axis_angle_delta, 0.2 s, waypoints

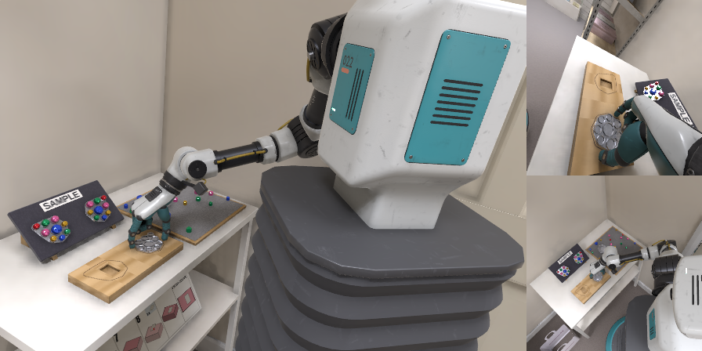R 326 -381 34, 0 0 -100, 92 40 0, 47, tips 15 5 125, 15 90 126, 6 44 67, -10 42 59, -22 40 54. Base. Camera 316 467 591, -27 -88 -38, -96 23 15

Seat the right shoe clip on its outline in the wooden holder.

position: 0.0 0.0 1.1; rotation: 0.04 0.06 -1.00 0.8; gripper: 4.8; thumb: 0.0 -0.1 0.0; index: 0.0 0.0 0.0; middle: 0.0 0.0 0.1; ring: 0.0 0.0 0.1; little: 0.0 0.0 0.0
base: 0.0 0.0 0.0
